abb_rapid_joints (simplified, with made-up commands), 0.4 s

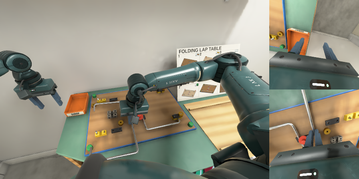R joints 88 40 -99 122 -96 76 -92, 361 -99 45, 1 12 -99, 10 99 12, 8. L joints 100 42 -103 86 98 -84 37, 522 232 110, 0 -1 -100, 9 100 -1, 66. Torso joints 332. Base. Head -19 41. Camera 109 -27 468, 71 -24 -66, -32 -95 0
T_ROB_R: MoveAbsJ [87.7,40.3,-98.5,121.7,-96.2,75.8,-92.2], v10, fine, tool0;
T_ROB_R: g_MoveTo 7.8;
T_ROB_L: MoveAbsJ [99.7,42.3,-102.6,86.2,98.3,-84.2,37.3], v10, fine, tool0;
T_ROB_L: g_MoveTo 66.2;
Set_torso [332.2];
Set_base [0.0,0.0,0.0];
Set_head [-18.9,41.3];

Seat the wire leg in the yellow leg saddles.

T_ROB_R: MoveAbsJ [86.9,42.4,-95.8,111.9,-92.1,73.4,-105.0], v150, fine, tool0;
T_ROB_R: g_MoveTo 0.0;
